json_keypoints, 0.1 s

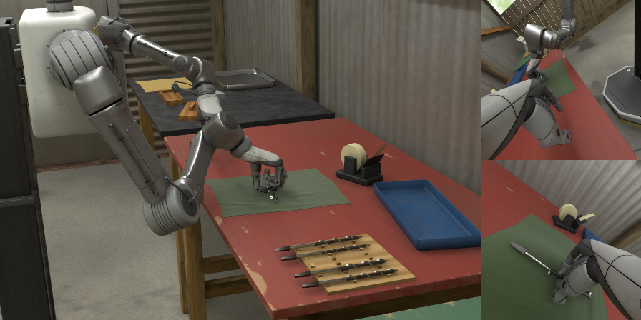R 558 -15 7, 10 -1 -100, 99 -13 10, 4, tips 17 37 122, 19 65 123, 7 49 67, -11 47 60. L 453 278 78, 0 0 -100, -11 99 0, 26, tips 14 -22 134, 17 -80 135, 7 -47 80, -10 -43 72. Base. Camera 49 -1749 680, 23 92 -31, 97 -25 -4
{"right": {"points": [546.2, -13.3, 126.2, 546.3, -13.4, 5.6, 569.7, -16.5, 8.0], "thumb": [17.5, 37.0, 121.9], "index": [18.7, 65.1, 123.1], "middle": [6.7, 48.7, 67.4], "ring": [-10.9, 46.8, 60.2]}, "left": {"points": [453.4, 278.5, 198.0, 450.5, 301.3, 78.0, 455.5, 255.7, 78.0], "thumb": [13.8, -21.6, 134.0], "index": [16.7, -80.2, 135.1], "middle": [6.6, -47.2, 80.5], "ring": [-10.4, -43.4, 71.6]}, "base": [0.0, 0.0, 0.000]}

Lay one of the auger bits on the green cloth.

{"right": {"points": [545.2, -14.7, 127.3, 547.1, -15.1, 6.9, 566.9, -17.0, 8.9], "thumb": [16.5, 57.0, 113.9], "index": [22.5, 46.0, 113.0], "middle": [6.7, 47.9, 68.0], "ring": [-10.9, 46.2, 60.0]}, "left": {"points": [453.3, 278.7, 197.9, 450.4, 301.6, 78.0, 455.4, 255.8, 77.9], "thumb": [13.5, -21.7, 134.0], "index": [16.6, -80.2, 135.1], "middle": [6.5, -47.6, 80.1], "ring": [-10.3, -43.4, 71.6]}, "base": [0.1, -0.2, 0.000]}
